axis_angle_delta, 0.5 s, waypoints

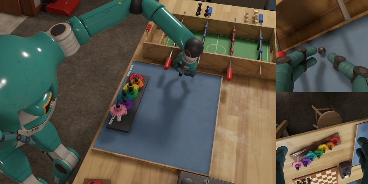R 334 -250 251, 16 23 -96, -17 96 20, 126, tips 0 -75 146, 12 74 147, -12 74 147. L 464 551 54, -29 40 -87, 93 -11 -36, 19, tips 0 19 146, 12 -17 146, -12 -18 147. Base. Camera 855 -462 952, -38 61 -70, 85 53 0

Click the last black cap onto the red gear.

right position: 0.0 0.0 0.0; rotation: -0.97 0.03 -0.23 0.1
left position: -0.9 1.1 -0.1; rotation: -0.69 -0.24 -0.68 37.6; gripper: 2.0; thumb: 0.0 0.0 0.0; index: 0.0 0.0 0.0; middle: 0.0 0.0 0.0
base: 0.0 0.0 0.0
